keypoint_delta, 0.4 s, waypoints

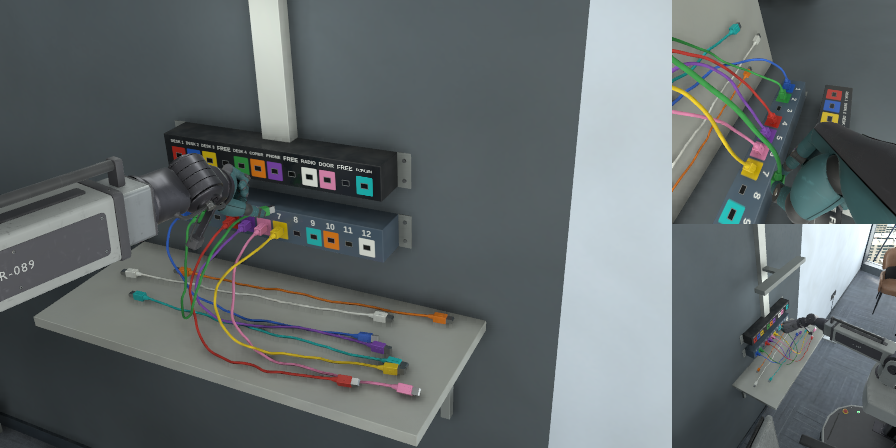R -171 600 1230, 68 59 44, -58 6 81, 0, tips 15 40 120, 16 63 122, 7 32 71, -8 29 64, -17 31 56. Base. Camera 820, -2 46 89, 100 5 0

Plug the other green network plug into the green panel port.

R482464508460499556451497547t504524487i506471489m500500500r500500499l501500501 B500500500
